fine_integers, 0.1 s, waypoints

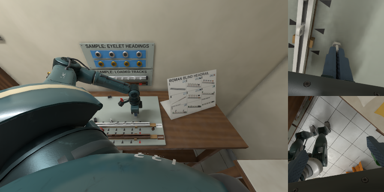R 267 -329 491, 0 0 -100, 0 -100 0, 110. L 368 358 65, 0 1 -100, 72 69 0, 3. Base. Head 40 43. Camera 93 53 615, 56 47 -68, 64 -77 0
26744,-32883,49090,31367,-3,-39,11000,36803,35816,6521,-12287,-28862,-62,307,0,0,0,6970,7490

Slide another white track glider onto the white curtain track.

26696,-32862,49184,31423,-11,-6,11000,37181,33816,9631,-12292,-28849,-54,6,-32,28,2,6954,7484
